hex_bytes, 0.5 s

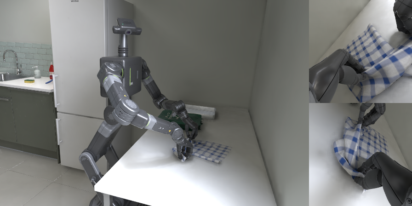R 187 633 1169, 0 100 0, 72 0 69, 0, tips 16 36 125, 21 50 126, 3 51 126, -13 47 121, -27 49 109. L 262 598 1353, 3 100 -2, -83 3 55, 0, tips 14 -36 126, 21 -50 125, 3 -51 126, -12 -47 121, -28 -49 109. Base. Camera 1450, 1 26 96, 100 -4 0

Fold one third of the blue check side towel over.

800800800800800800FFF8008008008008008008008008008008008008008008007F780F800800800800FFF800800800800800800800800800800800800800800800800800800
